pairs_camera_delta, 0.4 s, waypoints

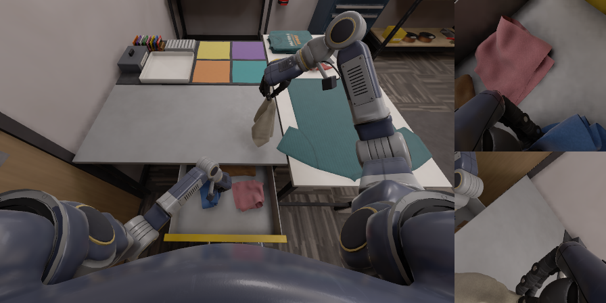R 148 -195 542, 0 26 97, -100 0 0, 0, tips 14 38 125, 25 49 125, 9 52 126, -10 43 56, -22 42 51. L -44 188 786, -36 46 81, -93 -18 -32, 2, tips 14 -32 125, 26 -48 125, 7 -50 127, -10 -43 56, -22 -42 51. Base. Head 0 60. Camera 1436, 0 -50 -87

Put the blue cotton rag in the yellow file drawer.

R: position x=+0 y=+0 z=+0 thumb thumb_x=+4 thumb_y=+30 thumb_z=-13 index index_x=-5 index_y=-12 index_z=-5 middle middle_x=-4 middle_y=-13 middle_z=-7 ring ring_x=+0 ring_y=+0 ring_z=+0 little little_x=+0 little_y=+0 little_z=+0 | L: position x=+4 y=+5 z=+10 rotation rx=+0.3 ry=+0.3 rz=-0.2 grip=-2 thumb thumb_x=+4 thumb_y=-30 thumb_z=-11 index index_x=-7 index_y=+12 index_z=-5 middle middle_x=-2 middle_y=+15 middle_z=-8 ring ring_x=-1 ring_y=+0 ring_z=+0 little little_x=+1 little_y=+1 little_z=+0 | base forward=+0 left=+0 turn_left=+0.0 | head pan=+0.1 tilt=+0.0
